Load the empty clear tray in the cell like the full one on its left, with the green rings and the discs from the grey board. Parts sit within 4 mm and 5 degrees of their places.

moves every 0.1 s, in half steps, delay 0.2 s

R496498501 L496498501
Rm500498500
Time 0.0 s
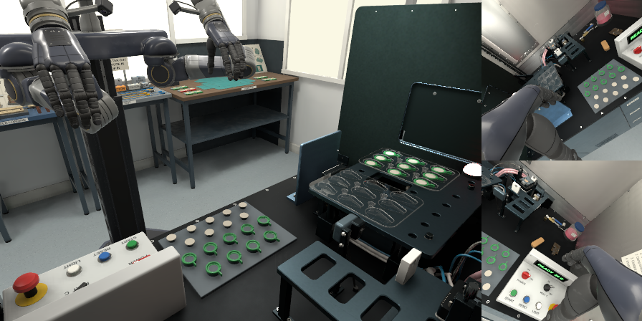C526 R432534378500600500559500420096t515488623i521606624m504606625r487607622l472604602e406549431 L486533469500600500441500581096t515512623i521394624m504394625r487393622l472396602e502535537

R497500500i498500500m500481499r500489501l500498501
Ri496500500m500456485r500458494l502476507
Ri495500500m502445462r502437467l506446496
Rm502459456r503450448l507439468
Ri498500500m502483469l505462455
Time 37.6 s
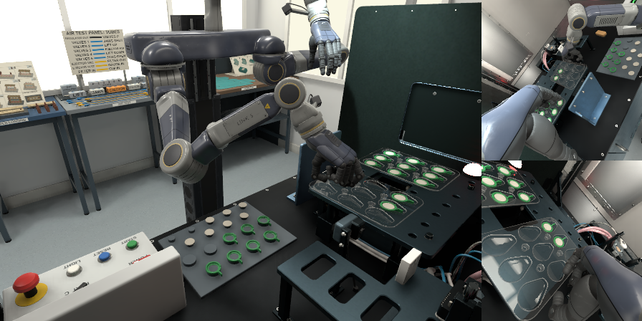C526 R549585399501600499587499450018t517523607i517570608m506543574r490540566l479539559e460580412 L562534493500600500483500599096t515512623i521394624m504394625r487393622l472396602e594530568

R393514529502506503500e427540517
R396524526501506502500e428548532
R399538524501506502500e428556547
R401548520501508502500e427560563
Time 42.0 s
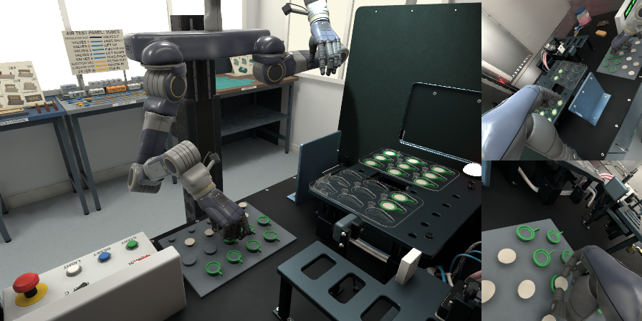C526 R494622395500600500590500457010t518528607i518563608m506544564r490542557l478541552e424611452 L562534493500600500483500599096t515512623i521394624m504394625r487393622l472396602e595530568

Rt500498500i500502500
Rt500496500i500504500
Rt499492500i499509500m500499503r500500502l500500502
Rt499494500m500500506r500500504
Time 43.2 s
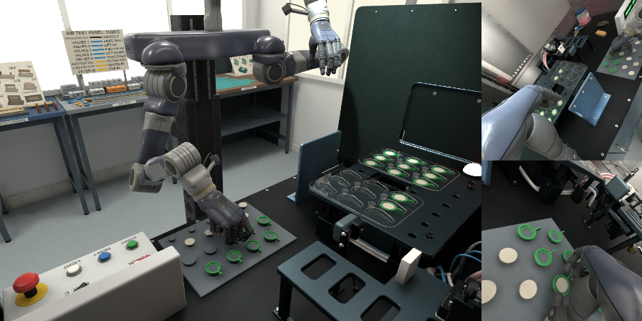C526 R494624396501600500590500457022t517521606i517573608m506544574r490540564l479539559e425612453 L562534493500600500483500599096t515512623i521394624m504394625r487393622l472396602e595530568

Rt500502500i500497499r500500502
R498500501t500505500i500495499
R498502501i500495500
R498502501500502500500i500495500
Rt500498500i500500501
Rt500500499i500498499m500500499r500500499
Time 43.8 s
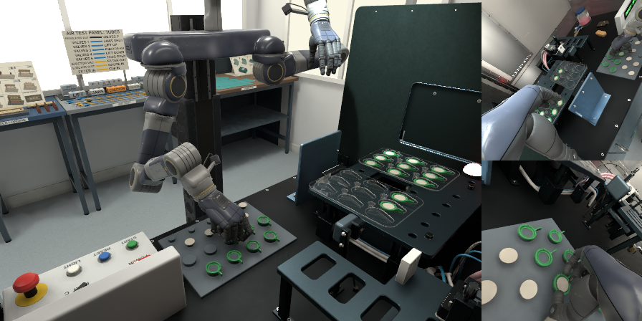C526 R494624396501600500590499457016t517525606i517569608m506544574r490540566l479539559e425612454 L562534493500600500483500599096t515512623i521394624m504394625r487393622l472396602e595530568

R498500501t500503499i501496498m500500497r500500497l500500498
R498492501t500502499i500497498
R500480503t501504499i501495499m500500497r500500497l501500497
R507462502t500505499i501494499m500500497r500500497
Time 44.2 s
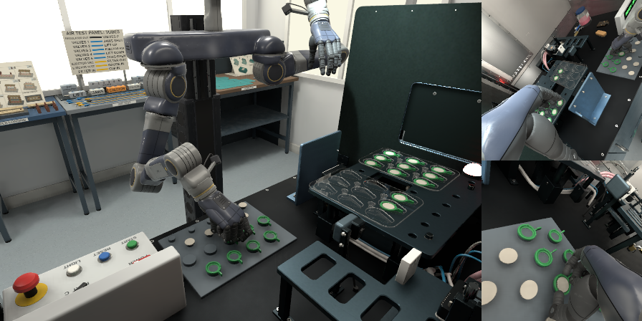C526 R494624396500600500590500456016t517524606i517568607m506544572r490540564l478539558e425612453 L562534493500600500483500599096t515512623i521394624m504394625r487393622l472396602e595530568

R517446505i501493498m500500497l501501498
R537434511t500507498m500500497r500500497l500501498
R556428516
R567428521500502500500i501493497m500500497r500500497l500500498e526452408
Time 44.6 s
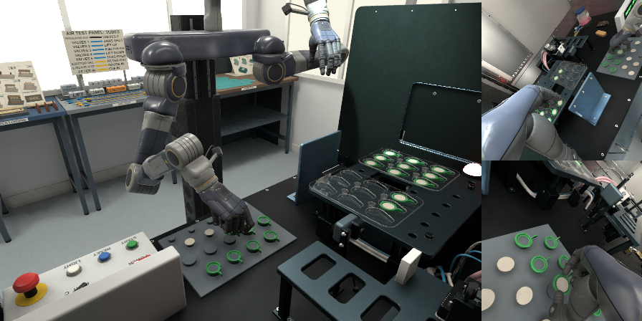C526 R497615397500600500590500456016t517524607i517568608m506544569r490540561l479540555e424608443 L562534493500600500483500599096t515512623i521394624m504394625r487393622l472396602e595530568

R571428522
R570430521500502500500m500500497r500501498l500501498
R572432520
R579438509502502499500
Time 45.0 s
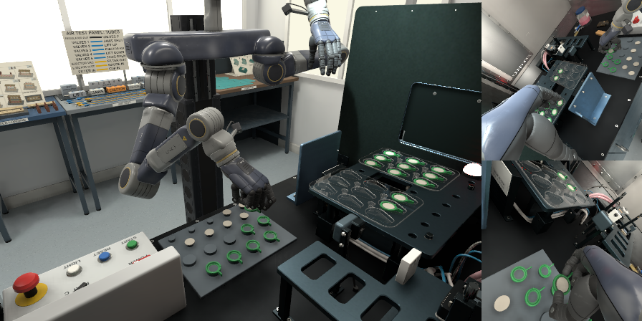C526 R512599401500600500589500455016t517524607i517568608m506544565r491540558l479540553e433597424 L562534493500600500483500599096t515512623i521394624m504394625r487393622l472396602e595530568

R586448498m500501499r499501499l500501499
R589464483499502498500
R589478470
R589492460499502498500m500501499r500501499e560456483
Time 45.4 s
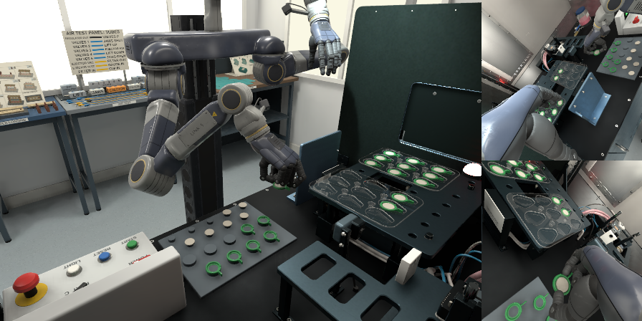C526 R530587402500600501589501454017t517524607i517568608m506544564r490542557l478542552e449584413 L562534493500600500483500599096t515512623i521394624m504394625r487393622l472396602e595530568

R589498455499502498500e558456487
R587502452499502498500
R585504450499502498500
R585504450
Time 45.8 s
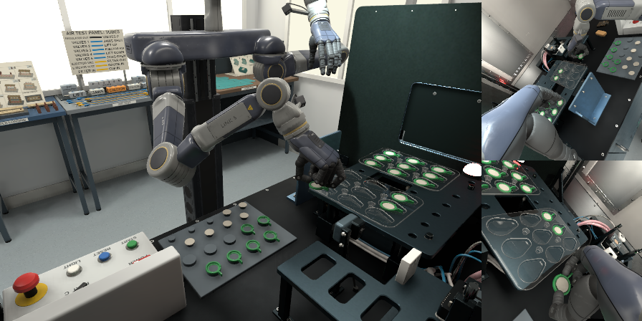C526 R550585394499600501588501453017t517524607i517568608m506545563r490542556l478542551e463575410 L562534493500600500483500599096t515512623i521394624m504394625r487393622l472396602e594530568

R585508450
R570520460
R548532470498502497500
R522532483
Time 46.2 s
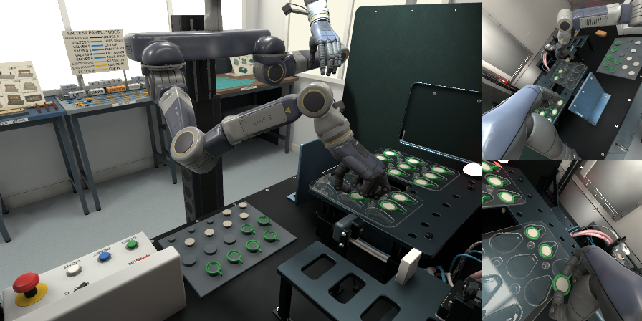C526 R570586383499600501588501452017t517524607i517568608m506545562r490542556l478542551e478565413 L562534493500600500483500599096t515512623i521394624m504394625r487393622l472396602e594530568

R504524492
R495516497
hold
hold
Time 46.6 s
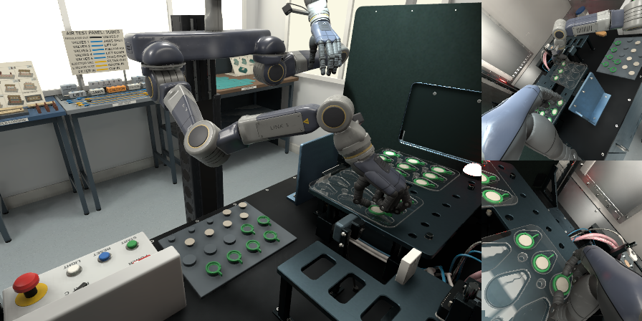C526 R575592381500600501587500451017t517524607i517568608m506545562r490542556l478542551e480566414 L562534493500600500483500599096t515512623i521394624m504394625r487393622l472396602e594530568

hold
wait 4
R496498501t500505498i501496499
R496496501t500501500i500499500
Rt500499500i500501500
